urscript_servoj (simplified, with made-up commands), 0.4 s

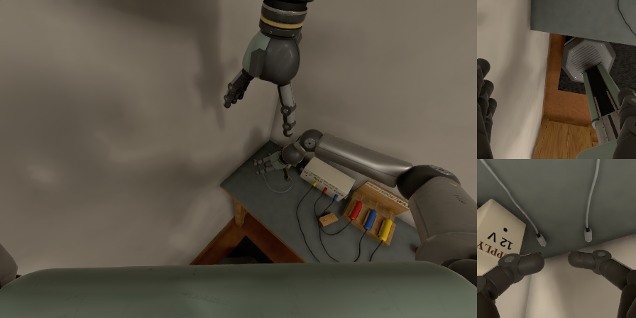R joints 57 45 -75 101 -60 -42 21, 593 -192 102, 46 5 -89, -26 96 -8, 22, tips 0 -21 129, 23 100 131, 0 19 131, -23 99 132. L joints 152 -3 -111 93 -69 58 -129, 422 -55 534, 6 8 -99, -65 -75 -10, 126, tips 0 76 145, 23 -74 147, 0 -74 147, -23 -74 147. Torso joints 869. Base. Camera 129 -4 752, 60 -1 -80, -2 -100 0
right: servoj([0.9887, 0.7777, -1.3036, 1.7667, -1.0394, -0.7363, 0.3752])
right: rq_move(211)
right: set_thumb([0.000, -0.021, 0.129])
right: set_index([0.023, 0.100, 0.131])
right: set_middle([0.000, 0.019, 0.131])
right: set_ring([-0.023, 0.099, 0.132])
left: servoj([2.6545, -0.0462, -1.9432, 1.6187, -1.2059, 1.0082, -2.2472])
left: rq_move(0)
left: set_thumb([0.000, 0.076, 0.145])
left: set_index([0.023, -0.074, 0.147])
left: set_middle([0.000, -0.074, 0.147])
left: set_ring([-0.023, -0.074, 0.147])
set_torso([0.869])
set_base([0.000, 0.000, 0.0000])

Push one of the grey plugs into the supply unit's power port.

right: servoj([1.0061, 0.6717, -1.4664, 1.6703, -0.6651, -0.7976, -0.1722])
right: rq_move(210)
right: set_index([0.023, 0.103, 0.129])
right: set_middle([0.000, 0.018, 0.130])
right: set_ring([-0.023, 0.102, 0.130])
left: servoj([2.6549, -0.0478, -1.9419, 1.6179, -1.2062, 1.0087, -2.2460])
set_base([0.000, 0.000, -0.0002])
